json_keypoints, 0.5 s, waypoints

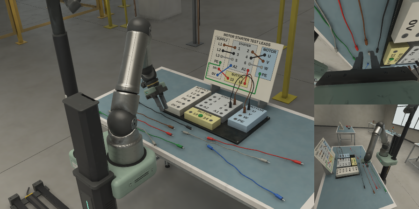R 425 157 942, -1 -51 -86, 100 -2 0, 20. Base. Camera -709 -1002 1888, 60 63 -49, 70 -71 -7
{"arm": {"points": [426.6, 218.2, 1045.6, 405.4, 157.5, 942.3, 445.0, 156.6, 942.3]}, "base": [0.0, 0.0, 0.000]}

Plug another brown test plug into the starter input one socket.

{"arm": {"points": [422.3, 227.8, 1029.0, 402.6, 161.4, 929.0, 442.2, 161.6, 929.0]}, "base": [0.0, 0.1, 0.000]}
